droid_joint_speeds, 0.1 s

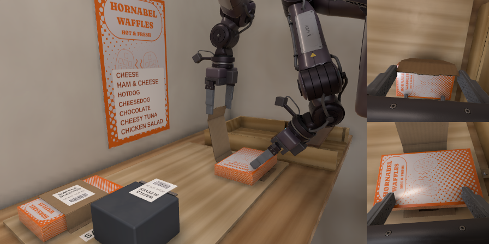R joints 107 2 -142 134 -59 -59 28, 377 -90 58, 68 12 -72, 18 -98 0, 110. L joints 114 -5 -114 73 -71 26 -2, 520 -63 191, 8 1 -100, 16 -99 0, 100. Torso joints 741. Base. Camera 28 528 324, 73 -65 -23, -67 -74 -3

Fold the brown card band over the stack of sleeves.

[-0.01, 0.00, 0.00, 0.00, -0.01, 0.00, 0.01, 0.00, 0.00, 0.00, 0.01, 0.00, -0.01, -0.01, 0.00, 0.00, 0.000, 0.000, 0.000, 0.00]
